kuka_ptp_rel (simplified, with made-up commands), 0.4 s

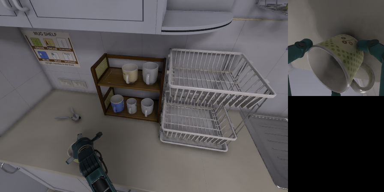R joints -39 3 115 -6 -46 -155, 445 323 60, 32 49 -81, -83 -26 -49, 91, tips 0 -55 152, 44 25 152, -48 28 153. Torso joints 672. Base. Head -1 41. Camera 114 -2 725, 75 -2 -66, -2 -100 0

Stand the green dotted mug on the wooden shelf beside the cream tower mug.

PTP_REL {A1 0.02, A2 0.26, A3 0.52, A4 0.10, A5 -0.79, A6 -0.13}
GRIP(70.8)
SET_thumb({thumb_x 0.0, thumb_y 22.4, thumb_z -5.6})
SET_index({index_x -26.8, index_y -14.8, index_z -12.5})
SET_middle({middle_x 26.7, middle_y -15.5, middle_z -12.0})
